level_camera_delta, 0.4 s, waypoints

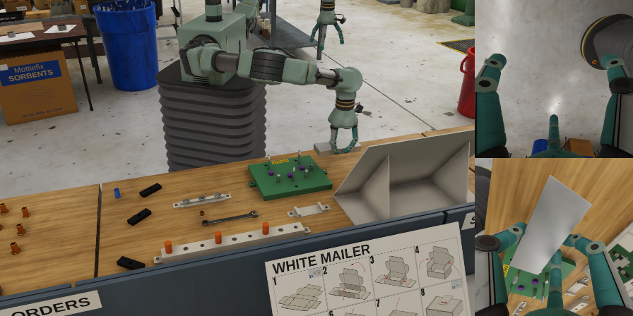R 327 707 1220, 0 100 0, 21 0 -98, 46, tips 0 -52 148, 15 14 148, -15 14 148. L 395 554 1937, 0 100 0, -35 0 -94, 142, tips 0 82 147, 71 -41 147, -71 -41 147. Base. Camera 788, -2 52 86, 100 3 0

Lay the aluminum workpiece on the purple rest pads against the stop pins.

R349430431501496500485t500527495i493483494m507484494 L499500500500500500500 B500500500
